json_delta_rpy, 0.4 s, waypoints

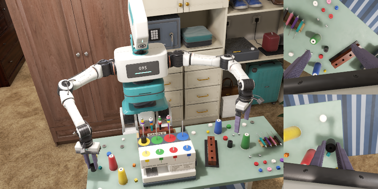R 530 -362 116, 1 0 -100, -26 -97 -1, 30. L 491 507 239, 0 0 -100, 70 -71 0, 128. Base. Camera 1663 -105 1270, -84 5 -54, 11 99 -9

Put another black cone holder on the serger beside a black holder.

{"right": {"position": {"x": -6.7, "y": 47.4, "z": 110.9}, "rotation": {"roll": 0.0, "pitch": 0.4, "yaw": 0.0}, "grip": 0.18}, "left": {"position": {"x": 0.0, "y": 0.2, "z": -0.3}}}
